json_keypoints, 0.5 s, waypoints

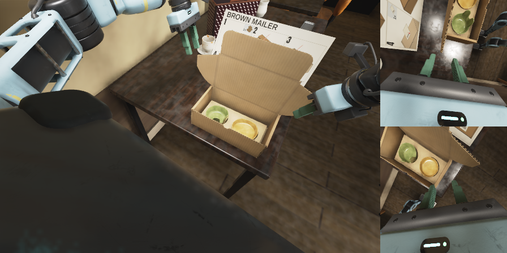R 573 -59 233, 25 26 -93, 73 -68 1, 40. L 642 354 233, -1 -36 -93, -100 -4 3, 40. Base. Head 35 57. Camera 182 40 565, 45 31 -84, 58 -82 0
{"right": {"points": [542.7, -89.3, 345.0, 550.6, -38.3, 232.6, 594.5, -79.0, 233.1]}, "left": {"points": [643.6, 396.5, 344.6, 612.1, 352.5, 233.3, 672.4, 354.7, 231.7]}, "base": [0.0, 0.0, 0.000], "head": [0.614, 0.993]}

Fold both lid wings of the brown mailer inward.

{"right": {"points": [580.3, -151.5, 358.9, 567.0, -94.8, 249.8, 624.0, -113.5, 249.6]}, "left": {"points": [643.5, 396.4, 344.9, 612.2, 352.4, 233.5, 672.5, 354.7, 232.0]}}
